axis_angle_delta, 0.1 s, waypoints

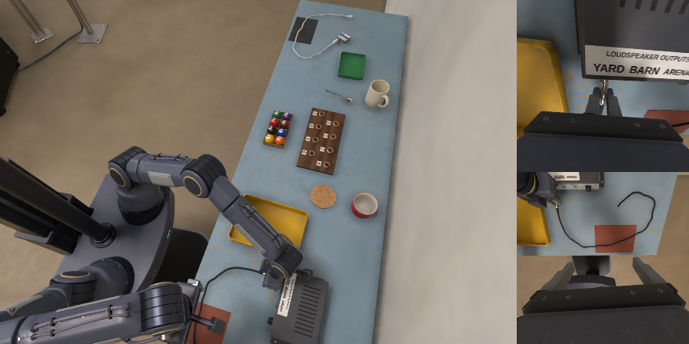R 409 -178 301, 0 0 -100, 0 -100 0, 110. L 562 -10 42, -20 -5 -98, -8 -99 7, 12. Camera 589 -181 1085, -12 46 -88, 98 21 -2

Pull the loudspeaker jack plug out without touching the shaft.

right position: 0.0 0.0 0.0; rotation: -0.43 -0.90 0.10 0.1
left position: -4.4 0.4 1.0; rotation: 0.67 -0.19 0.72 0.4; gripper: 0.0
